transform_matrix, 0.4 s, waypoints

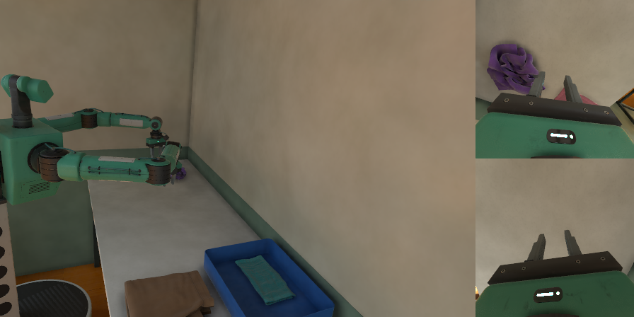R 640 -262 136, 4 16 -99, 99 -16 1, 40. L 764 10 181, 5 -1 -100, -99 15 -5, 40. Base. Camera -457 -1585 889, 74 59 -32, 65 -76 11
right matrix: 0.154 0.987 0.040 0.640 0.974 -0.159 0.163 -0.262 0.168 0.014 -0.986 0.136; gripper: 0.040
left matrix: -0.145 -0.988 0.048 0.764 -0.989 0.145 -0.006 0.010 -0.001 -0.049 -0.999 0.181; gripper: 0.040
base: 0.000 0.000 0.000

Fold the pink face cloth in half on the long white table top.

right matrix: 0.257 0.966 -0.005 0.601 0.966 -0.257 0.009 -0.117 0.008 -0.007 -1.000 0.130
left matrix: -0.234 -0.972 -0.003 0.781 -0.972 0.234 0.001 0.057 0.000 0.003 -1.000 0.190
